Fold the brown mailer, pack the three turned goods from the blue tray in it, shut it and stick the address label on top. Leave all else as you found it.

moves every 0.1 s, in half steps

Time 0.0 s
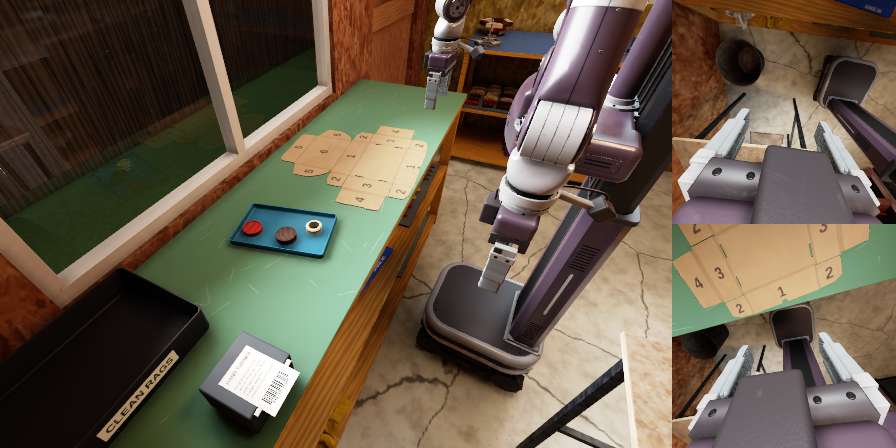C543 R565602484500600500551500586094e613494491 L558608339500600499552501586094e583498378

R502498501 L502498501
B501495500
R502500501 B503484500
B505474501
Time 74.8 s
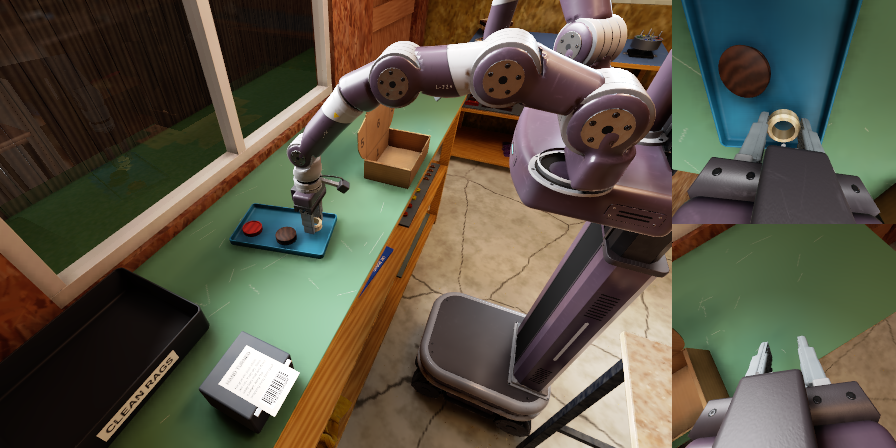C543 R587629558458577548576500566039e618517515 L475655418500600500536500593043e523551399

L528418516
L550414530
L575426547500504497500
L595444560500508497500
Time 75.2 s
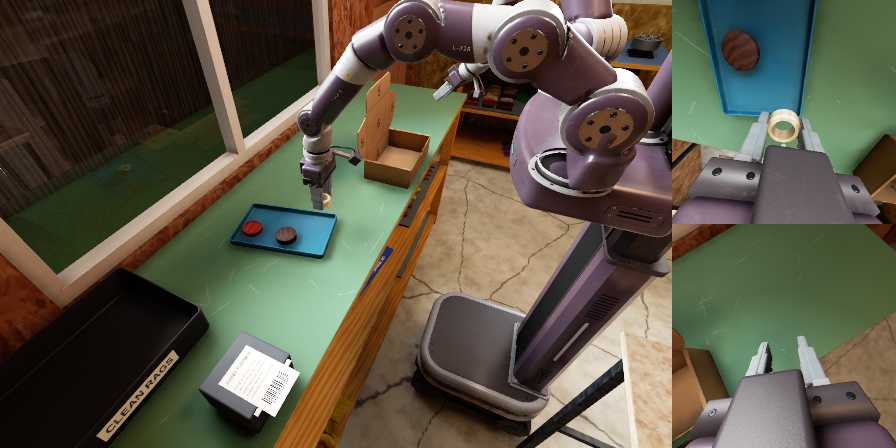C543 R588629558458577548576500566039e618517515 L485638424499600500537500593043e530533402

L607468567500520497500
L612486571501534498500
L612496573501544498500
L609498578501548498500
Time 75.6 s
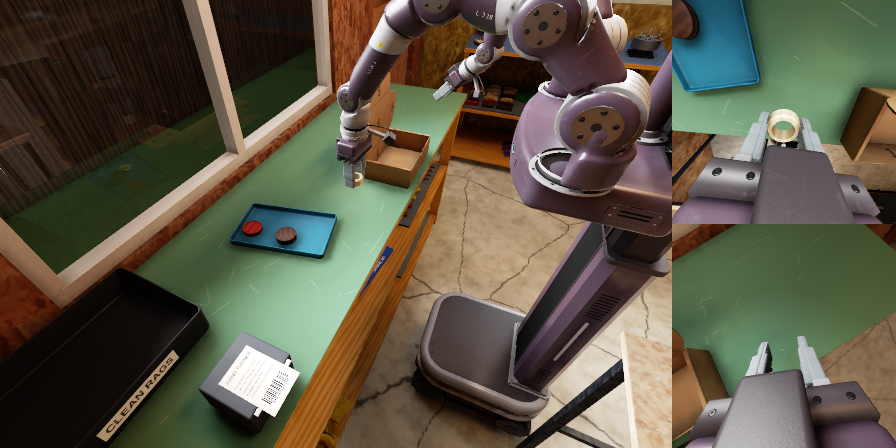C543 R588629558458577548576500566039e618517515 L507634440499600500556501583043e543523412

L596500589500550497500
L585504600500552497500
L573506609501552498500
L566508614503550500500
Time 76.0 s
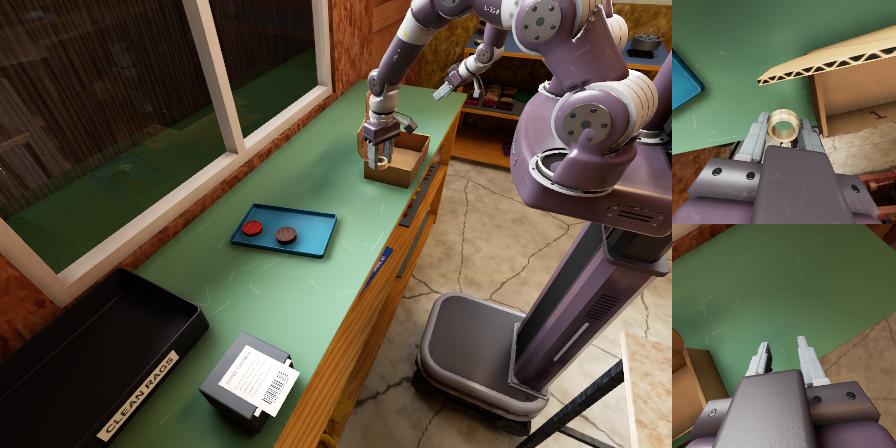C543 R588629558458577548576500566039e618517515 L525635461500600499582501557043e554526425

L562512610503548500500
L556520601503544500500
L539542570503532500500
L524562538501518498500
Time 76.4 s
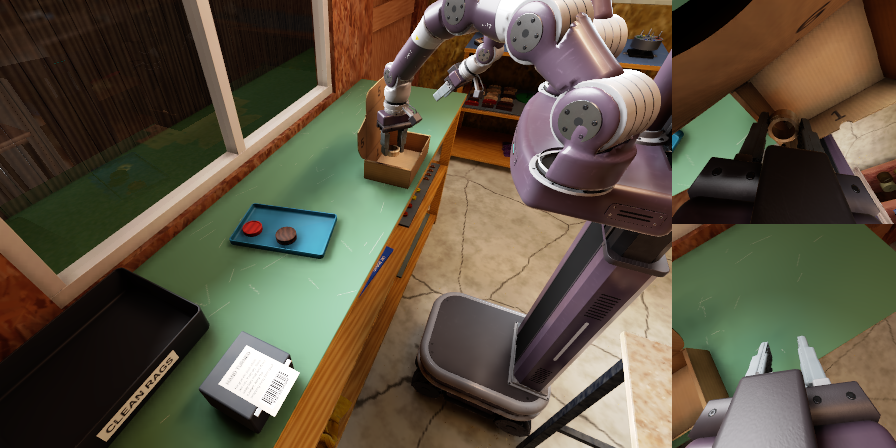C543 R588629558458577548576500566039e618517515 L536640481500600499595501530043e561536436

L511576516
L504576505503502500500
L501564498
L501546496
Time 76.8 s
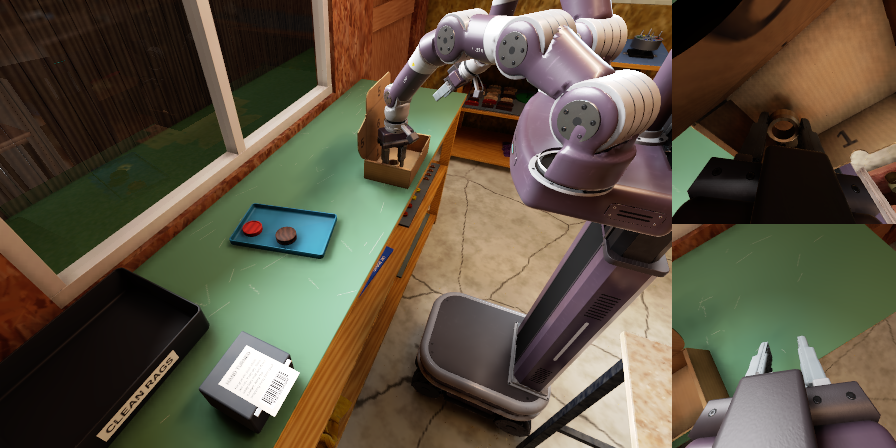C543 R587629558458577548576500566039e618517515 L537654484501600499596500527043e560550439

L502528497
L501516498
hold
L500500497
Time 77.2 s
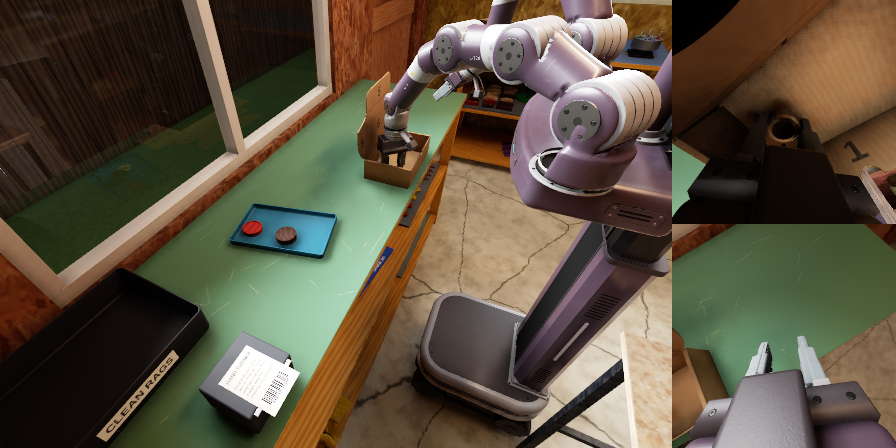C543 R588629558458577548576500566039e618517515 L537660484500600500596500527043e560554440

hold
hold
L502500497500500500511
hold
hold
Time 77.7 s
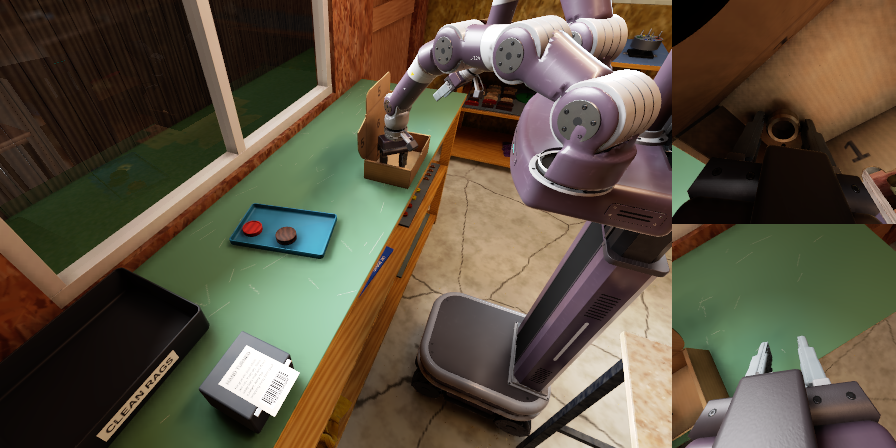C543 R588629558458577548576500566039e618517515 L538660483500600500596500527054e560554440

hold
L500496497
L500492497
L500486497
L501468498
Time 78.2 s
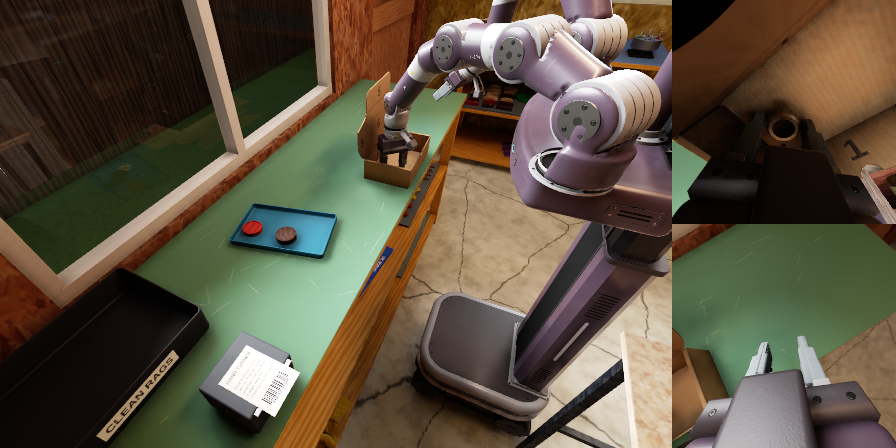C543 R588629558458577548576500566039e618517515 L537659483500600500596500527054e560553439

L501448498
L499424494
L494408485
L480416457
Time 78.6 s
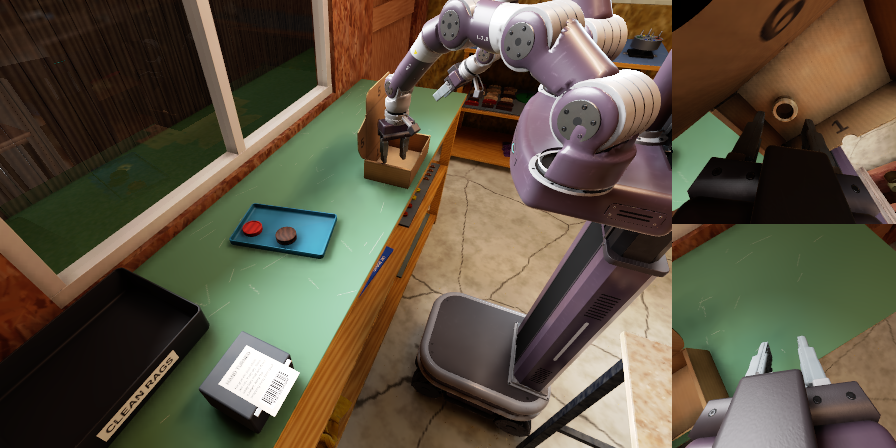C543 R588629558458577548576500566039e618517515 L537644483500600500596500526054e561540437

L465438428503498500500
L450462404506494499500
L442480388508490499500
L438490384510488500500
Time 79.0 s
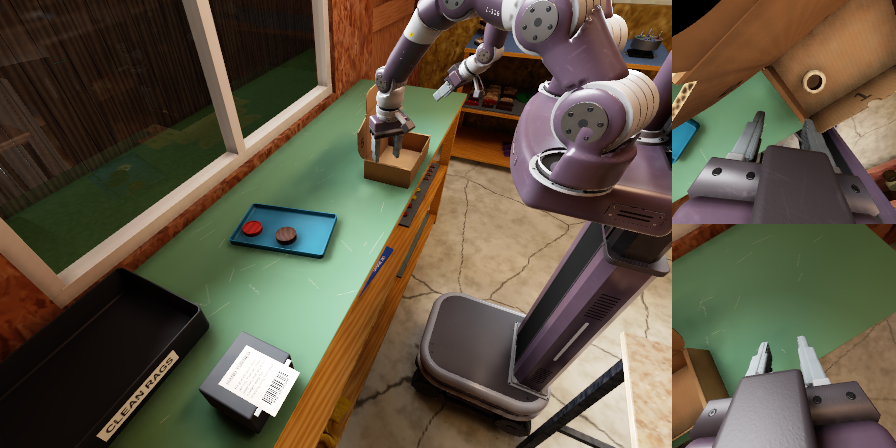C543 R588629558458577548575500566039e618517515 L527635464500600505595498530054e554525425

L432492385510488503500
L419492398510488503500
L405494410510488503500
L394496421511488506500
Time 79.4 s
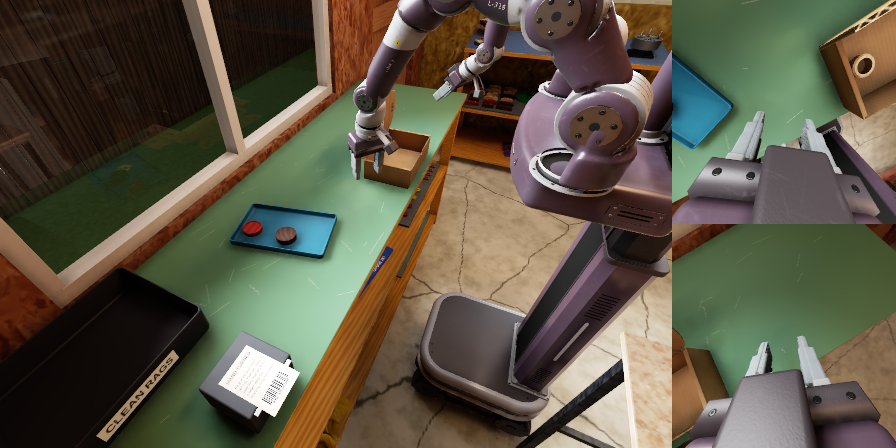C543 R588629558458577548576500566039e618517515 L510634443498599513592497538054e544521410

L385496430511486509500
L381496432511486509500
L381498432510488507500
L381504432510488510500
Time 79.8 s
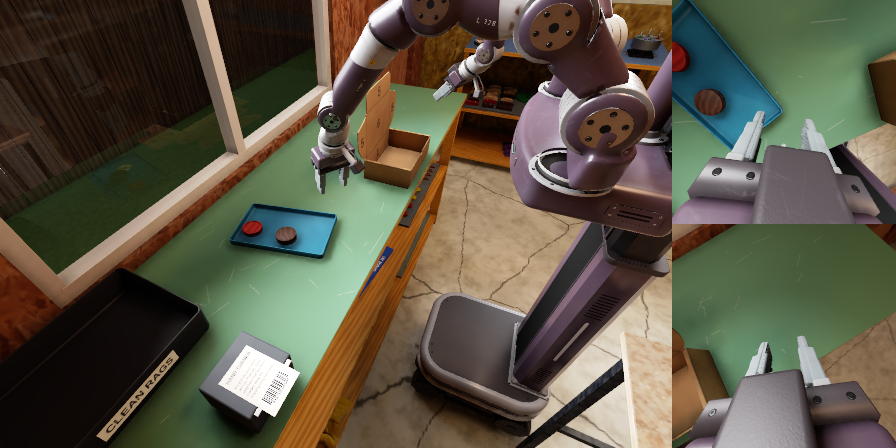C543 R588629558458577548576500566039e618517515 L486633429492598521589497546054e534526398

L383510433510486510500
L389528435510486510500
L399542441510488510500
L422540453507490508500
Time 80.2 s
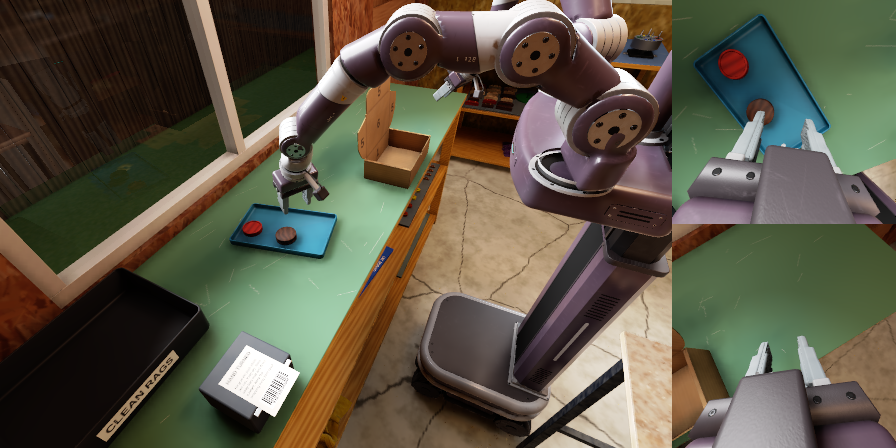C543 R588629558458577548576500566039e618517515 L463638416484595527584499554054e524539388

L447530467505492506500
L475516483
hold
hold
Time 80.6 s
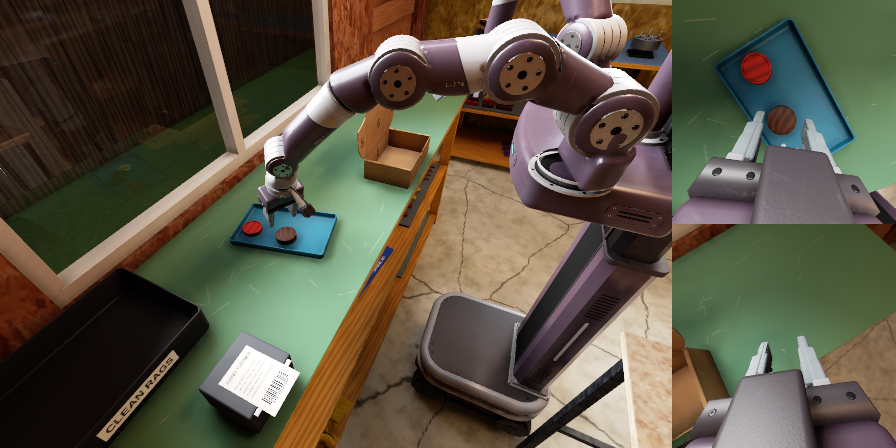C543 R587629558458577548576500566039e618517515 L456643411481594528583499556054e521546385

L501500498
L501502498500500500517
L503516500
L504530501
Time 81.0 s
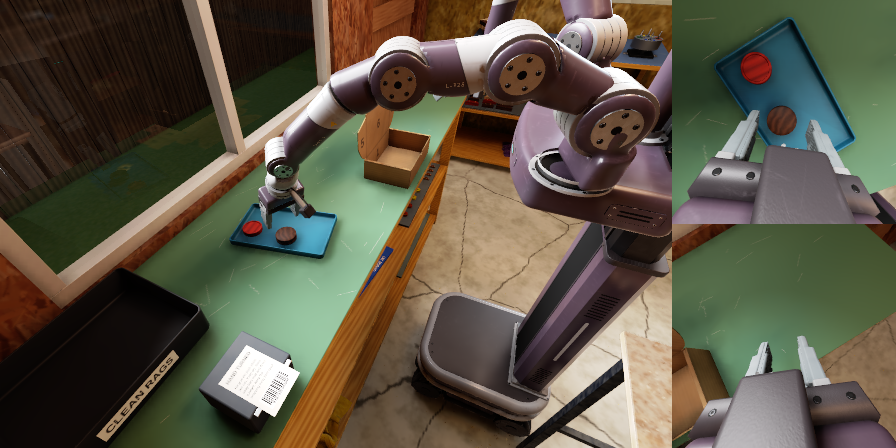C543 R587629558458577548576500566039e618517515 L456644411481594528582500557071e521547385

L504542501
L504546501
L503544500
L502538497
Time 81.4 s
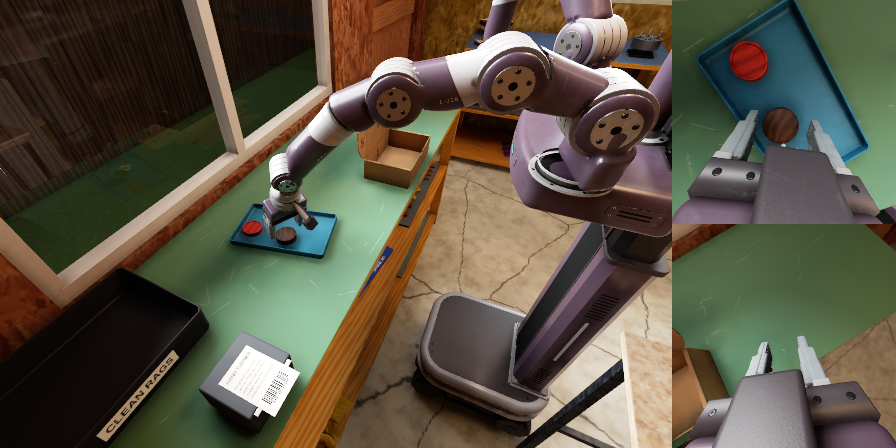C543 R587629558458577548576500566039e618517515 L456653412481594528582500557071e520555385

L501526498
L501516498
L501506498
hold
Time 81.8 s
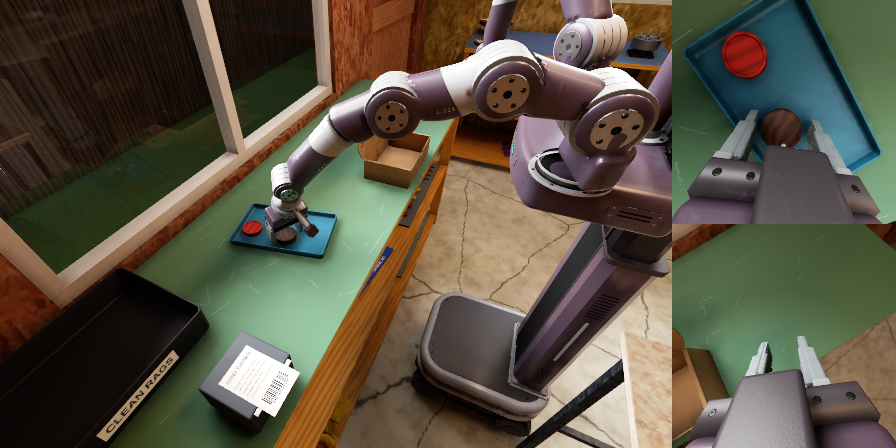C543 R588629558458577548576500566039e618517515 L456658412481594528582500557071e520560385

hold
L503498500499500502460
L503498500499500502460
L501498498500500500460
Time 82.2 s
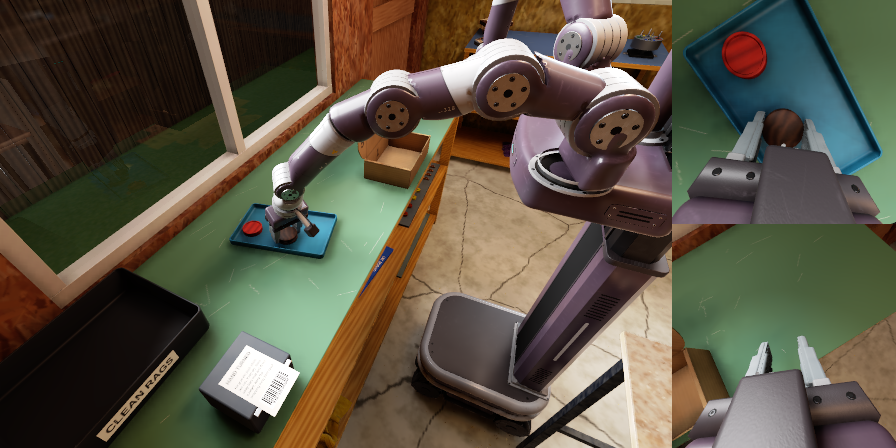C543 R588629558458577548576500566039e618517515 L456658412480594528582501557053e520559385

L501498498500500500490
L501498498502500501490
L501498498502500501490
hold
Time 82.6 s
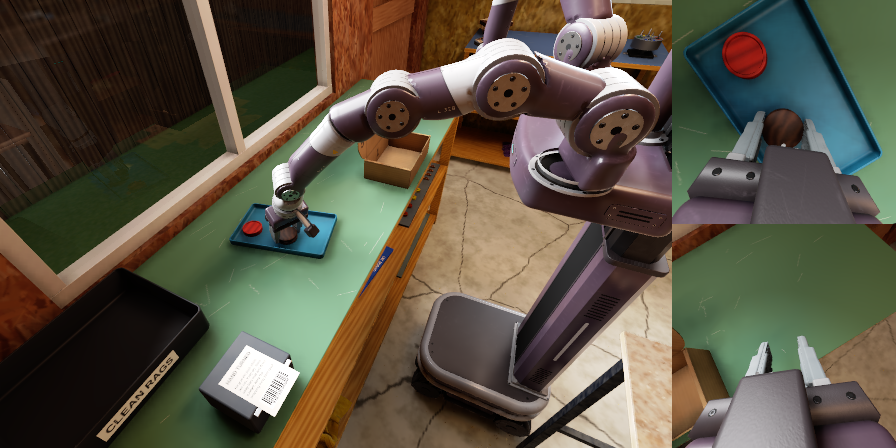C543 R588629558458577548576500566039e618517515 L456658412480594528582500557053e520559385

L501492498
L501482498
L503460500
L509440502
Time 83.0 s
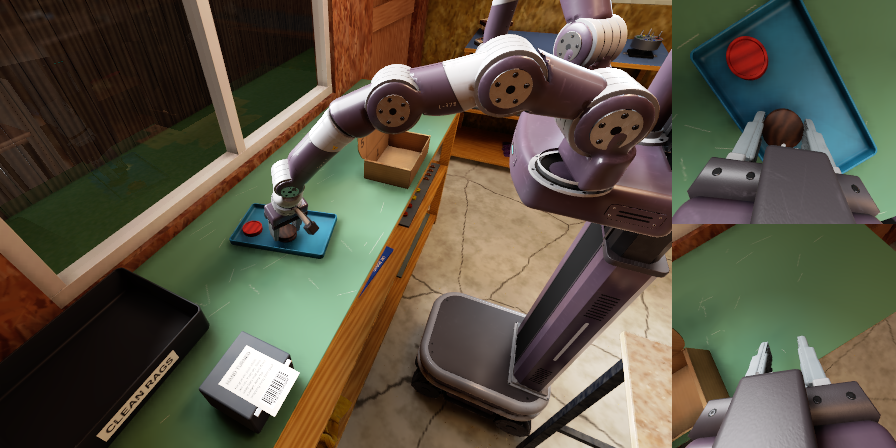C543 R587629558458577548576500566039e618517515 L456654412480594528582501557053e520555385

L524422511498502499500
L546414522500504497500
L574422539500508497500
L594440549501512498500
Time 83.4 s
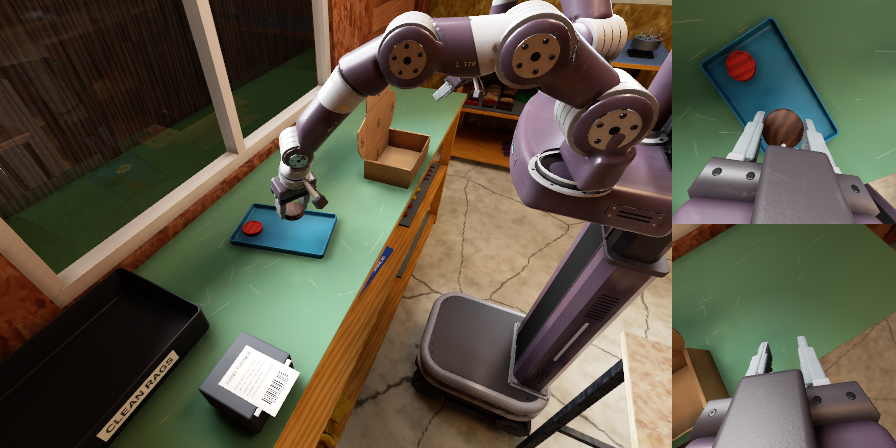C543 R587629558458577548576500566039e618517515 L465638417481594528584501554053e526537388

L607464557501518498500
L615486560500524497500
L618496563500526497500
L618500563501524498500
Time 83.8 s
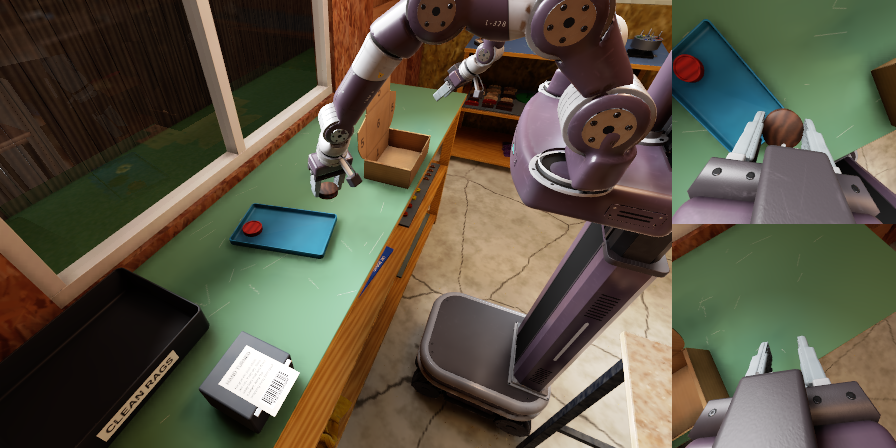C543 R588629558458577548576500566039e618517515 L488634430485594531591501541053e537525395

L620500564501524498500
L618500563501526498500
L611500569501526498500
L600502579501526498500
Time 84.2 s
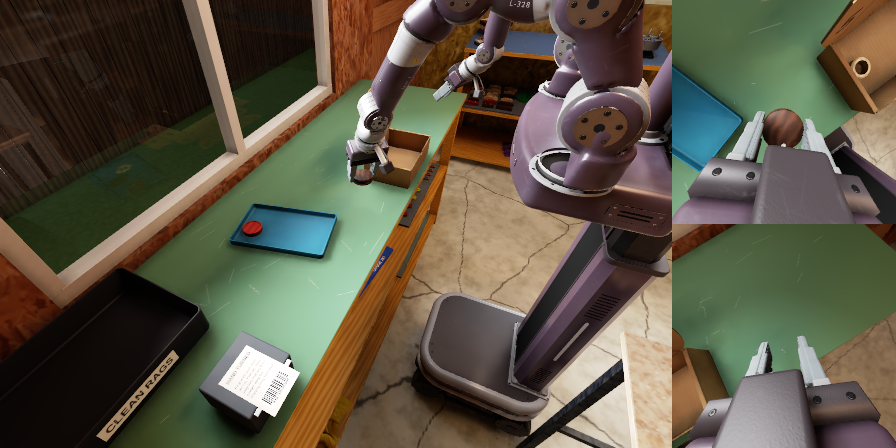C543 R588629558458577548576500566039e618517515 L512634444491594533597501524053e549522403

L587502594501524498500
L573502606501524498500
L564502614501524498500
L562500616501526498500
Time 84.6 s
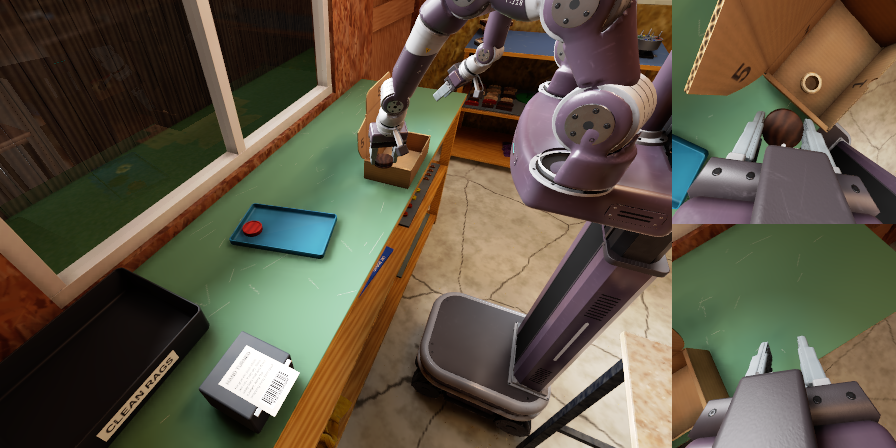C543 R588629558458577548576500566039e618517515 L526635463497594533600500509053e555524417

L562500616501524498500
L562500616503522500500
L561500617503516500500
L561500615503512500500
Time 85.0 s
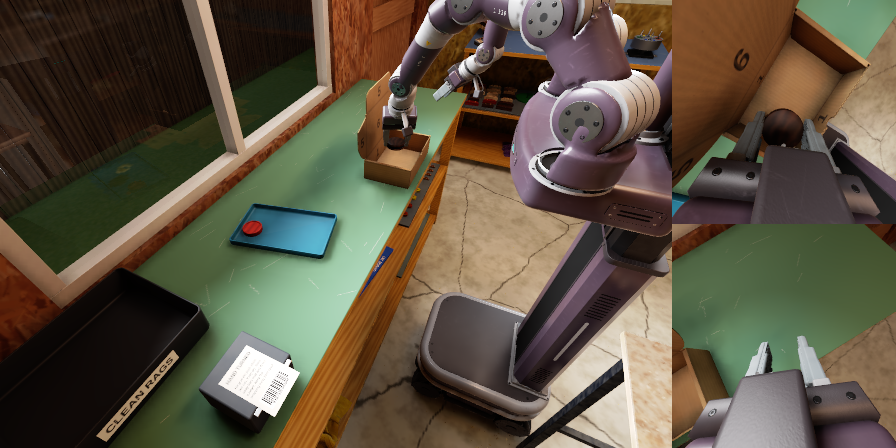C543 R588629558458577548576500565039e618517515 L541635491503594533600500492053e562530431

L555508605
L549518593
L535540562
L518562532502500501500
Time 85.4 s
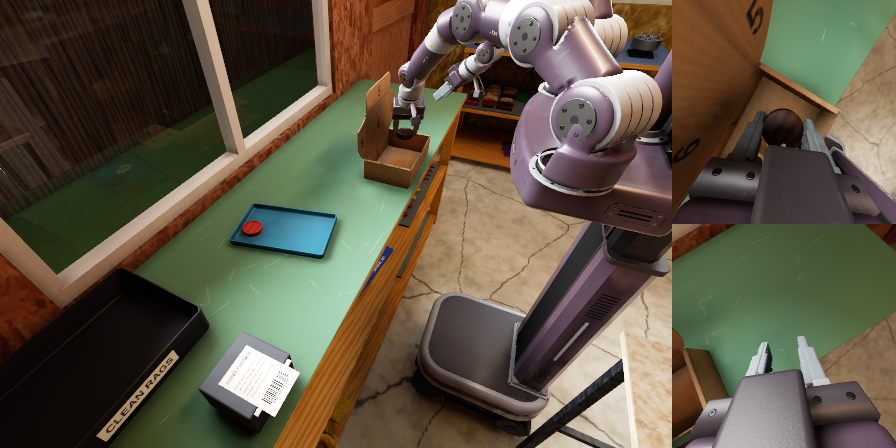C543 R588629558458577548576500565039e618517515 L550640511504594533599500489053e568542441

L507574510
L503572502
L501558498
L502542497
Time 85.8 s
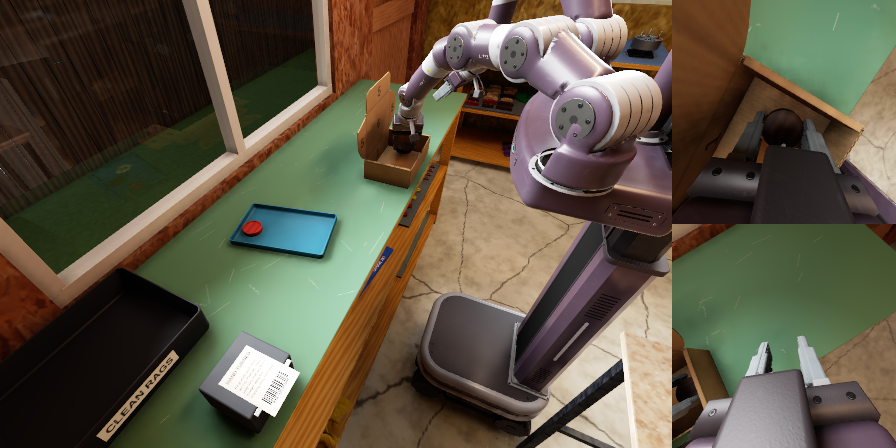C543 R588629558458577548576500566039e618517515 L551654512504594533599500489053e568556443

L501526496
L501514496
L500504497
hold
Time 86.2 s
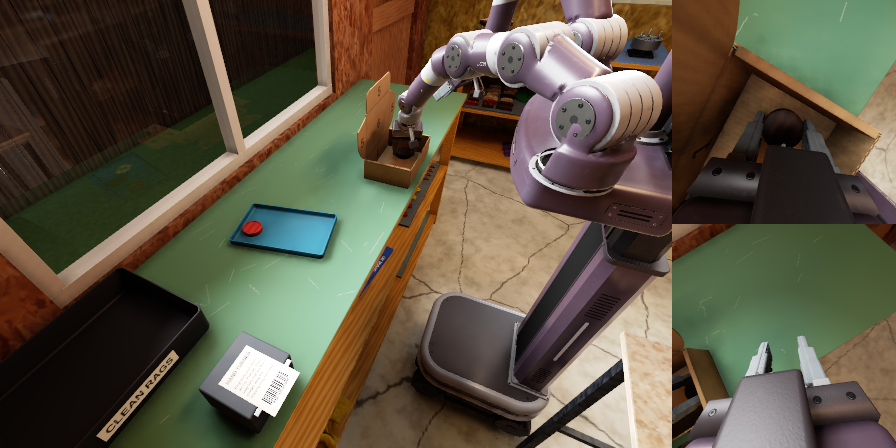C543 R588629558458577548576500566039e618517515 L551658512503594534599500489053e568559443

hold
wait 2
L501500498500500500511
hold
hold
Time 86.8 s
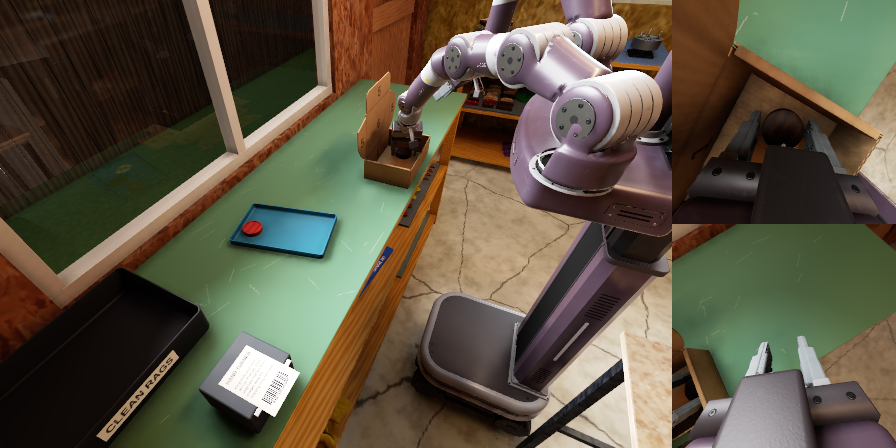C543 R588629558458577548576500566039e618517515 L551659512504594534599500489064e568560443

hold
L501494496
L501490496
L500476497
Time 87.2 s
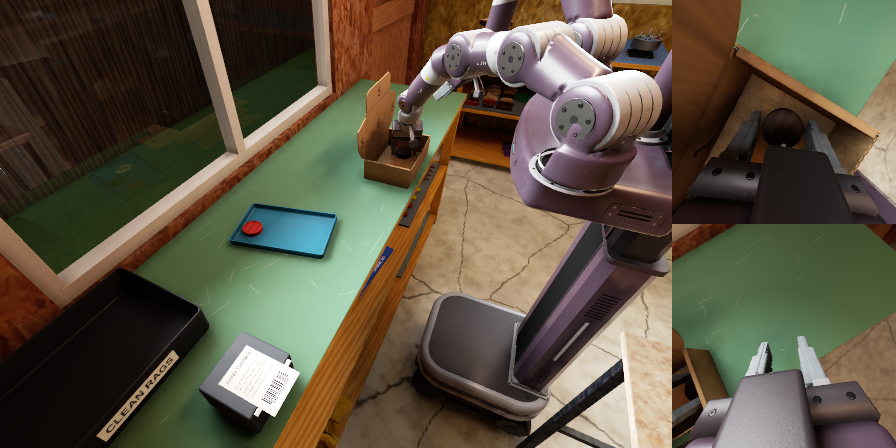C543 R588629558458577548576500566039e618517515 L551658512504594534599500489064e568559443

L501460498
L499436494
L495414486
L484412462499500502500
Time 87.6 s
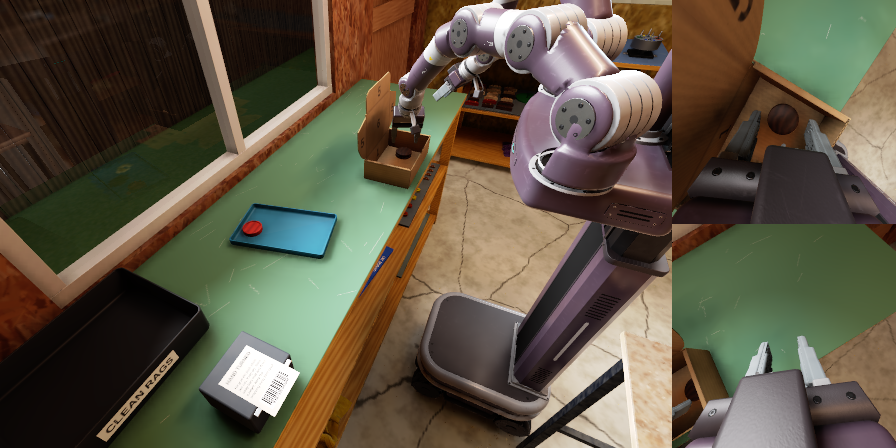C543 R588629558458577548576500566039e618517515 L550643511503594534599501489064e568547442

L468434430500500503500
L451460402499494504500
L442480385496488505500
L439490375492478504500
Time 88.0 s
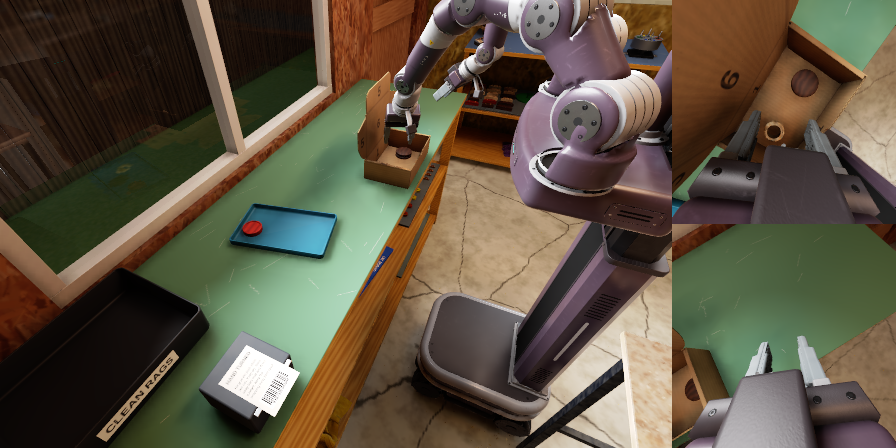C543 R588629558458577548575500566039e618517515 L540636490498594533600504495064e563530432

Re501502498 L437494371488468503500e467452457
Re502502497 L437494371486464502500e465456460
L437494371486462502500
L433496373488460503500
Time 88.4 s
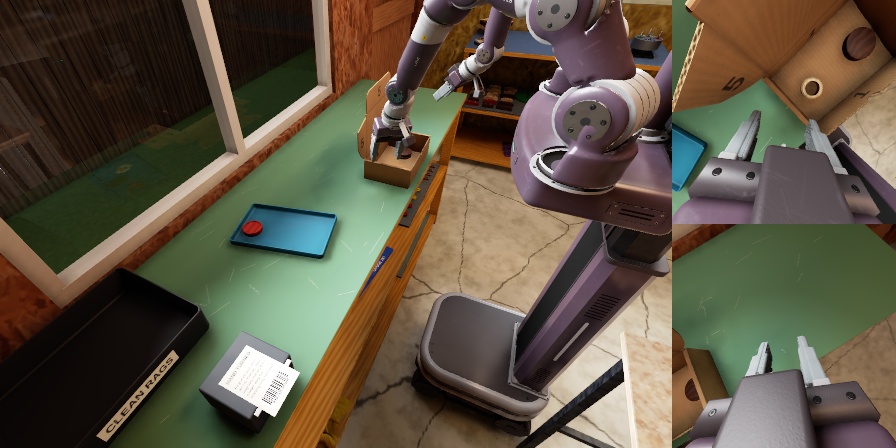C543 R588629558458577548576500566039e618517515 L526634464489597524598506521064e557521422

L430496378488460503500
L416496393492460504500
L395494417501458508500
L377496436507460513500
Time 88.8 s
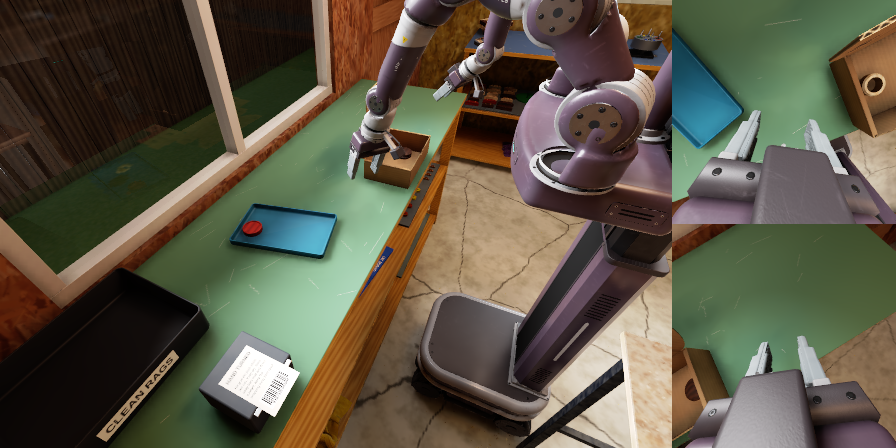C543 R588629558458577548576500566039e618517515 L507634444480596518587510548064e547518412

L369496448512460517500
L364494454517460521500
L360492456519462522500
L358492455520462520500
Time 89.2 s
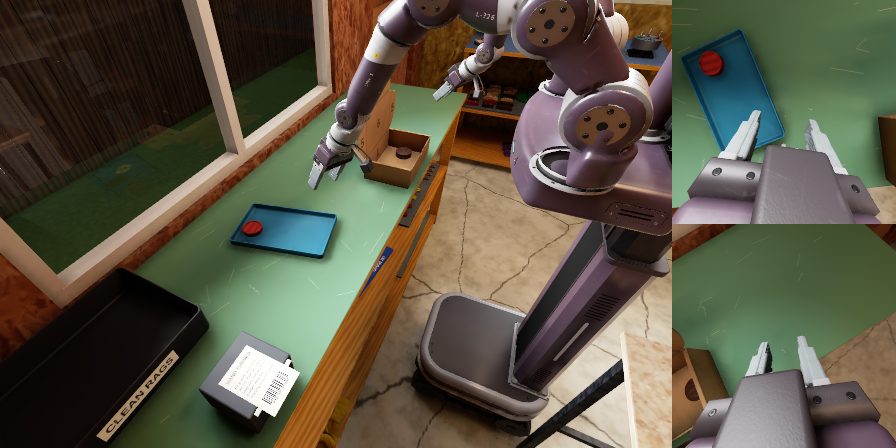C543 R588629558458577548576500566039e618517515 L483633437464591520571513569064e538523405

L358492455520462520500
L360496453520464520500
Re499500502 L362502453521464521500e467576464
L367514454521464521500
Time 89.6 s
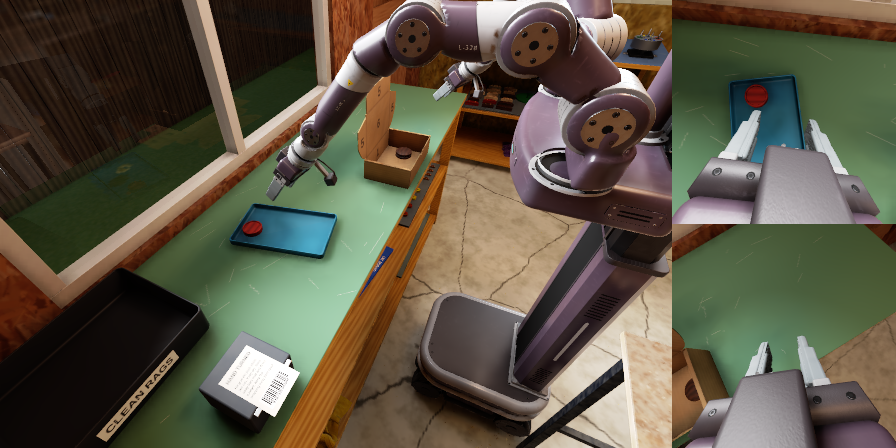C543 R588629558458577548576500566039e618517515 L450633427445581521546508588064e529535398

L376532455523466520500
L395538463519472517500
L425536470515480514500
Re498502503 L455522480510488510500e497572488
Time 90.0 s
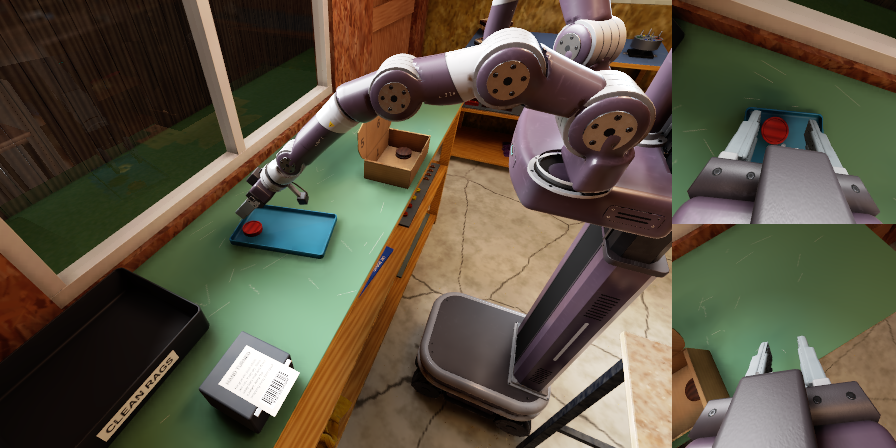C543 R587629558458577548576500566039e618517515 L431641421434572520530501595064e523555393

L481508488505494506500e502540494
hold
L501498496
hold
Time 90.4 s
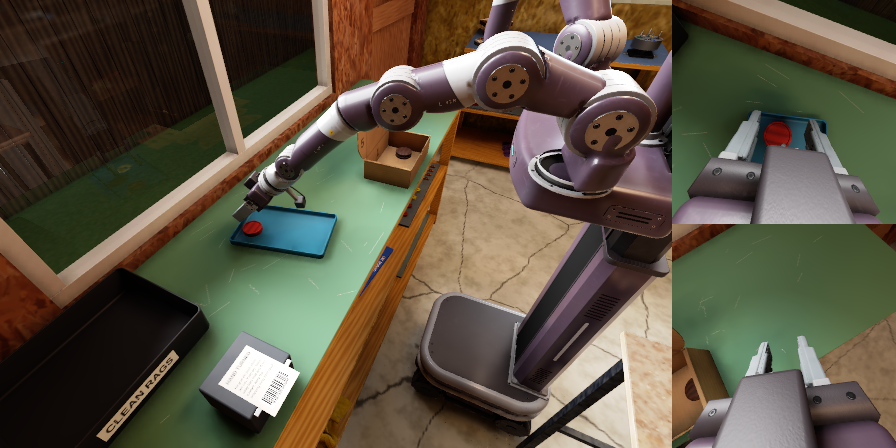C543 R588629558458577548576500566039e618517515 L430641420432571520528500596064e523560392

hold
L501514498500500500508
L504532498
L504544498
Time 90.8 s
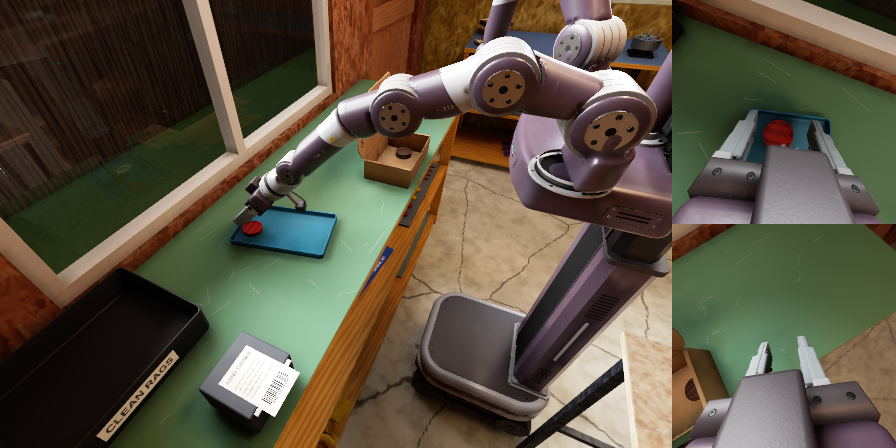C543 R588629558458577548576500566039e618517515 L430646420432571520528500596072e523563392

L501548498
L501544498
L504538498
L501526498
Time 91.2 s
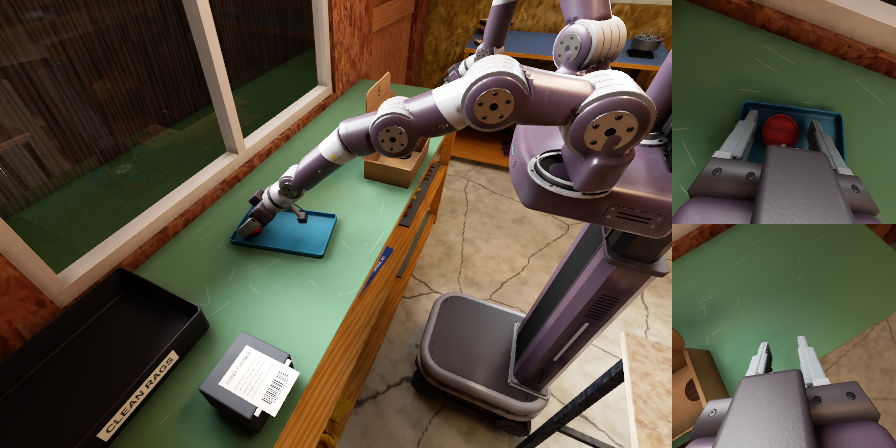C543 R587629558458577548576500566039e618517515 L430655420432571520528500596072e523573392

L502516497
L501504498
hold
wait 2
L501498498500500500460
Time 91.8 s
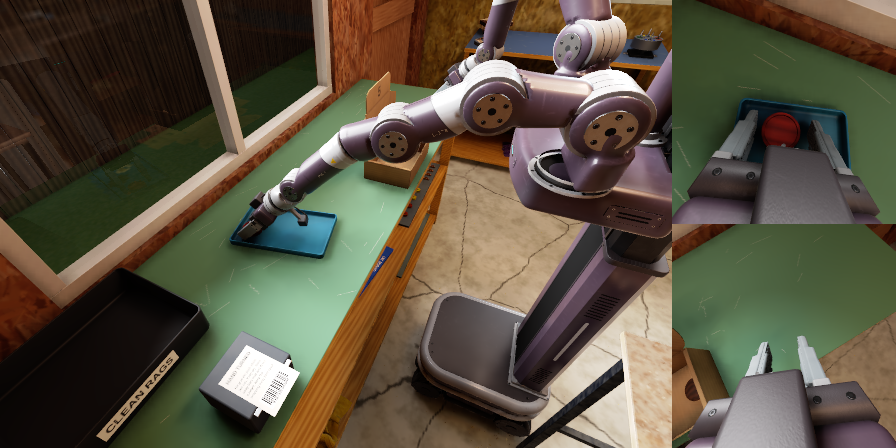C543 R588629558458577548576500566039e618517515 L430657420432571520528500596072e523576392

L501498498500500500460
L501498498500500500460
L502498497500500500490
L502498497500500500490
L503498500500500500490
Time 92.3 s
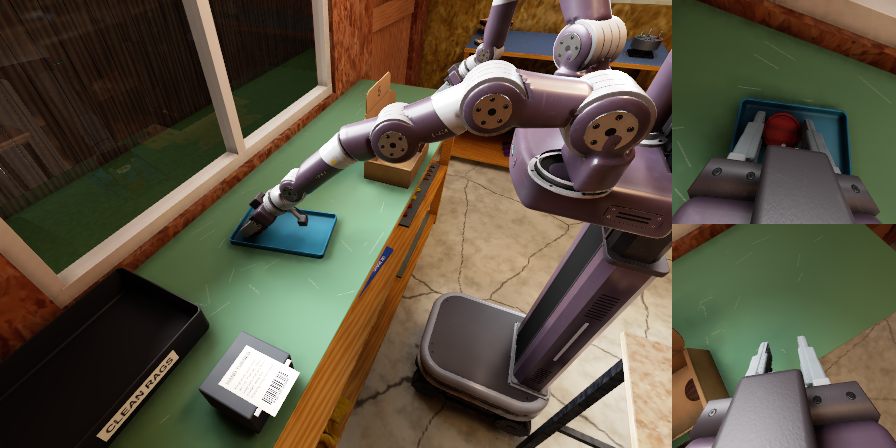C543 R588629558458577548576500566039e618517515 L430657420432571520528500596052e523576392

L503494500
L501486498
L501468498
L503448500
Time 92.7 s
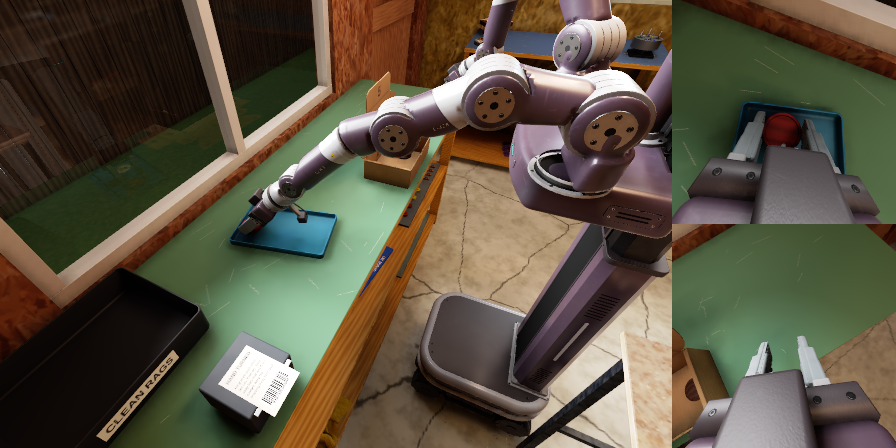C543 R587629558458577548576500566039e618517515 L430653420432571520528500596052e523573392

Re498500499 L516428505e517442501
L538414509
L567416518500508500500
L595434527500520500500
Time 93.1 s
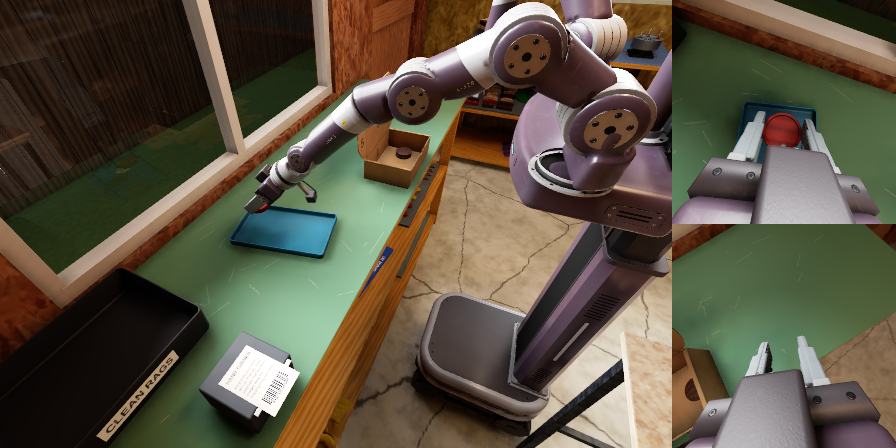C543 R588629558458577548576500566039e618517515 L439636423433570523532500595052e530557392

L614456532498532499500
L628478537500544497500
L635494541501550498500
L638502540502552497500
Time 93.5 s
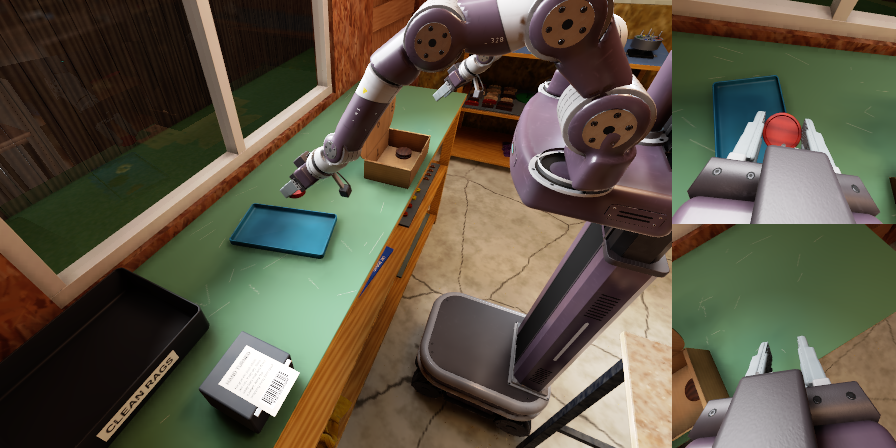C543 R588629558458577548576500566039e618517515 L462632430441571539556501583052e535536393

L639504539501554498500
L639504539501554498500
L638502540501554498500
L638502540501554498500
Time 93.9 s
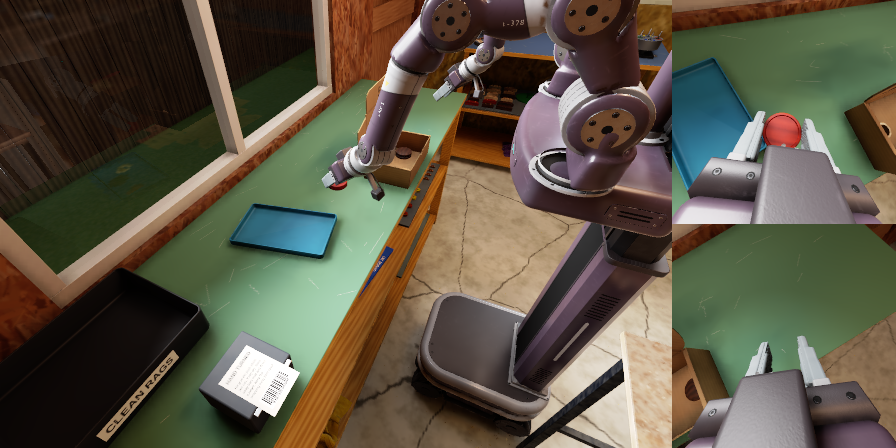C543 R588629558458577548576500566039e618517515 L495633440462571560585501552052e541529394

L633502544501554498500
L627504552501556498500
L609502568500556497500
L586500591501554498500
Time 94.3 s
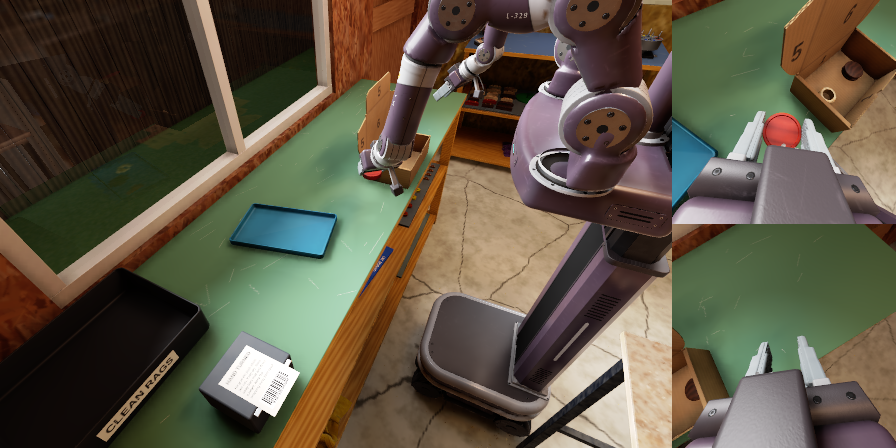C543 R588629558458577548576500566039e618517515 L519634453488571569599501516052e545527399

L570500609501552498500
L561500617501550498500
L556498621501542498500
L554498620501528498500
